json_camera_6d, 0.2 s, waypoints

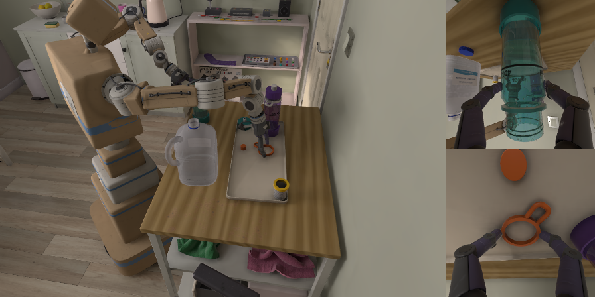R 182 -2 1248, 28 76 58, 27 -65 72, 64, tips 0 -41 146, 0 40 146. L -119 -250 1352, 72 69 1, 55 -57 61, 65, tips 0 45 146, 0 -37 146. Base. Camera 847, -3 -75 -66
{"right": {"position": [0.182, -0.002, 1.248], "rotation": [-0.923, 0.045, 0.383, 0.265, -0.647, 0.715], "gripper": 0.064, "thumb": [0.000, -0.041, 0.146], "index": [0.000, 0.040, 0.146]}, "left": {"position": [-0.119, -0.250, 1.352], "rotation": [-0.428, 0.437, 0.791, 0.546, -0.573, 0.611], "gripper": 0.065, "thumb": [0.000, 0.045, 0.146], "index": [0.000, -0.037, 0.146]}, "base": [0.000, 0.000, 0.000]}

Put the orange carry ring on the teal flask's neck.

{"right": {"position": [0.181, -0.007, 1.242], "rotation": [-0.923, 0.045, 0.381, 0.266, -0.642, 0.719], "gripper": 0.049, "thumb": [0.000, -0.035, 0.145], "index": [0.000, 0.030, 0.145]}, "left": {"position": [-0.120, -0.249, 1.353], "rotation": [-0.431, 0.436, 0.790, 0.546, -0.571, 0.613], "gripper": 0.050, "thumb": [0.000, 0.008, 0.136], "index": [0.000, 0.015, 0.123]}, "base": [0.000, 0.000, 0.001]}
